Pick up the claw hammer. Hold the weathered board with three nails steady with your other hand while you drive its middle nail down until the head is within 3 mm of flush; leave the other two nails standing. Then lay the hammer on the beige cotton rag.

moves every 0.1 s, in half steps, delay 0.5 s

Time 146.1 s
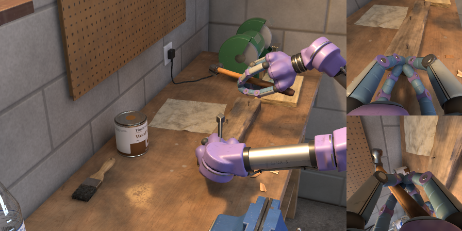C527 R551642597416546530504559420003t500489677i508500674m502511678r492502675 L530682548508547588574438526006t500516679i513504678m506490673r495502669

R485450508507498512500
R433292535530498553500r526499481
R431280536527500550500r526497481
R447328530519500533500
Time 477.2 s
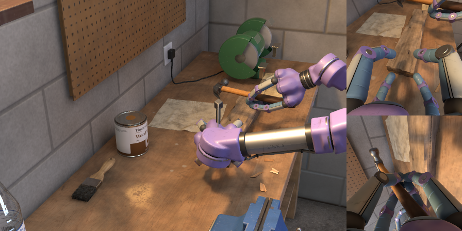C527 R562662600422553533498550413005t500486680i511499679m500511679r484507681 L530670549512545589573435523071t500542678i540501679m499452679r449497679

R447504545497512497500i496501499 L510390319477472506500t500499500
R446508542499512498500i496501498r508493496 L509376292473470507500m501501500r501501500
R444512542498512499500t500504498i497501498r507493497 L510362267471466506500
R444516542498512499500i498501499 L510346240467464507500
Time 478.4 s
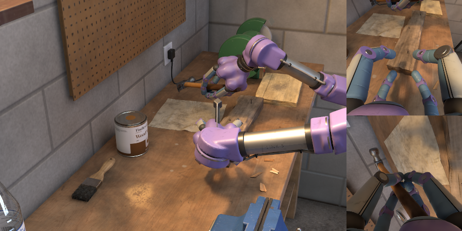C527 R528666628442571540484539409006t500486680i512499679m500511679r484507681 L530670548513545589573435522060t500540678i540500679m500460679r460500679

R478552518499508498500i497501498
R488542507499504498500t500504498i498501499
R495532503501500498500m500498499r506493497
R499520502497500495500
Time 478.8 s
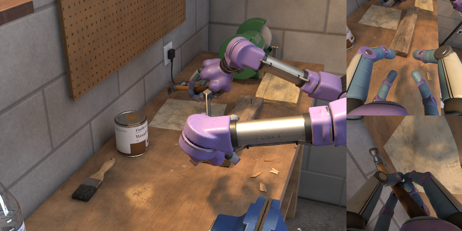C527 R517673637448575542478535409006t500486680i512499679m500511679r483506681 L526655522520553583568432527060t500540678i540500679m500460679r460500679

R498506499488500490500t500503498i498501499
R498502499483500489500
R498506501481500486500r506495497
R496506499481500486500m500499499
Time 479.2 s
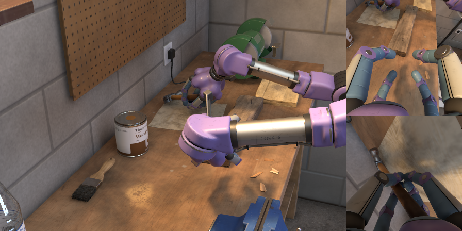C527 R512683640453578541474532409005t500486680i512499679m500511679r483507681 L527656523521553582568431526060t500540678i540500679m500460679r460500679

R496504501481502486500t500505498i497501498m500498498r507496496
R498504501482502484500i496501498m500496497r508496496 L543384300
R496502501482500484500t500506497i495500497m500493497r509496496
R496502501479500486500r509496496
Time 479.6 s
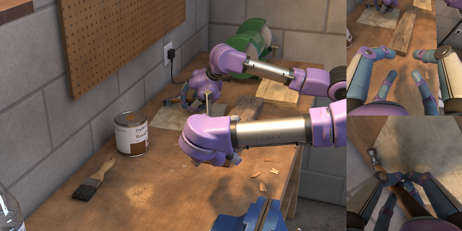C527 R511686640459584534476526406006t500485680i512499679m500511679r483504681 L527656523521553582568431526060t500540678i540500679m500460679r460500679

R497502503479502486500
R499502502486502490500t500504498m500495497r508496496
R498500499i496501498m500496498r507496497
Rr507497497
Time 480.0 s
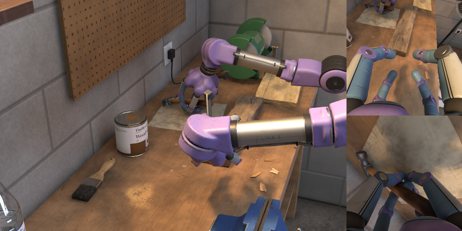C527 R511688640468592522478515404005t500487680i511500678m500511679r484504680 L527656523521553582568431526060t500540678i540500679m500460679r460500679

R500498500t500504498i497501499r506497497
Rm500497498
Rt500503498i497501499
R500496500501500502500t500503499i498501499r506497498 L500500500500500500500
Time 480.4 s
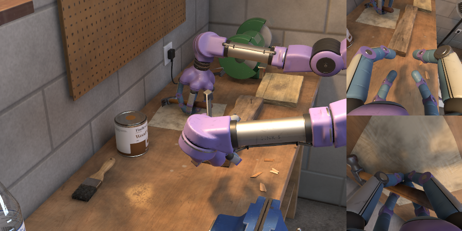C527 R511688640478597509478504403003t500487679i511499678m500510679r485503680 L527656523521553582568431526060t500540678i540500679m500460679r460500679

Rm500497499
R500498500
hold
hold
